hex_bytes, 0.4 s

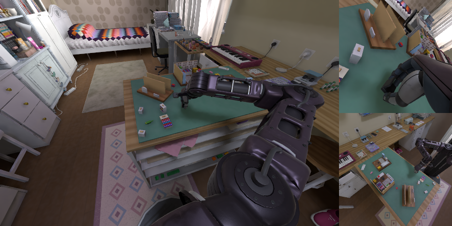R 74 377 430, 0 100 3, -13 -3 99, 20, tips 13 15 104, 19 49 105, 5 47 106, -8 35 48, -18 34 44. Base. Head -38 46. Camera 468, 0 72 69, 100 0 0

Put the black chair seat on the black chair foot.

7FA803803800800800EDF80080080080080080080080080080180B7F480080080075263484F800800
